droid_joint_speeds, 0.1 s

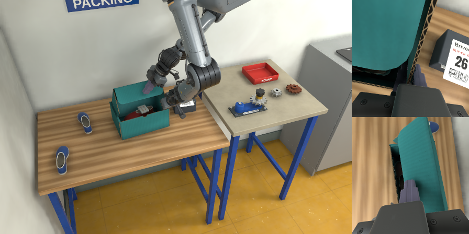R joints 26 3 -102 84 10 -59 29, 250 188 238, 40 37 -84, 88 -40 25, 0. L joints -34 6 -24 82 7 -8 -5, 212 97 109, 59 -24 -77, -37 -93 1, 13. Torso joints 765. Base. Camera -623 979 1083, 50 -57 -65, -75 -66 0

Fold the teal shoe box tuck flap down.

[0.00, 0.04, 0.09, -0.09, -0.08, 0.13, -0.01, 1.00, 0.00, 0.00, 0.00, 0.00, 0.00, 0.00, 0.00, 1.00, 0.000, 0.000, 0.000, 0.00]
